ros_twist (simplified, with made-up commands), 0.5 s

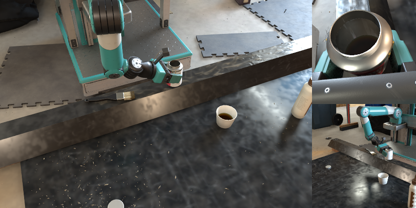R 517 81 219, 4 91 -40, 100 -4 1, 64. Camera 1303 -334 957, -64 27 -72, 39 92 0

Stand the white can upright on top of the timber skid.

twist: {linear: {x: -0.037, y: -0.017, z: -0.039}, angular: {x: 0.00, y: 0.01, z: 0.13}}
gripper: {position: 0.050}
